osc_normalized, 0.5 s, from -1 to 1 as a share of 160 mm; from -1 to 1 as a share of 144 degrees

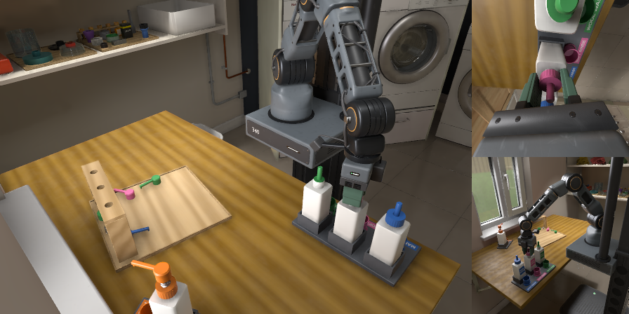R 305 410 163, 0 0 -100, -94 -35 0, 35. Base. Camera 849 693 647, -51 -66 -55, -77 64 -5

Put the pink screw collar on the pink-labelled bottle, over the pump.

[0.002, 0.003, 0.004, 0.000, 0.000, -0.219, 0.27, 0.000, 0.000, 0.000]
